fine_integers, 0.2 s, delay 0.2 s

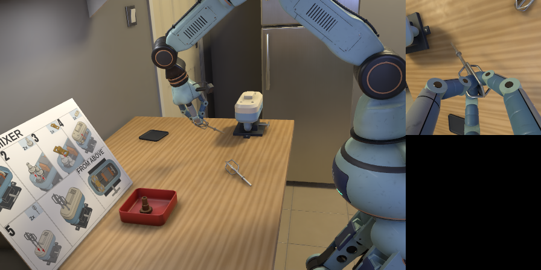R 466 -143 134, -30 -26 -92, 75 54 -39, 0, tips 0 -1 142, 6 3 146, -8 1 144. Base. Camera 327 1018 550, 10 -92 -37, -99 -8 -7
46641,-14333,13417,-13300,-26183,5628,0,0,-123,14224,615,347,14570,-800,146,14428,0,0,0

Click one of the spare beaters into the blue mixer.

43365,-18362,18085,-16738,-26002,3442,1656,0,1124,13384,-1865,-1053,12637,1616,-349,12837,-15,-11,1
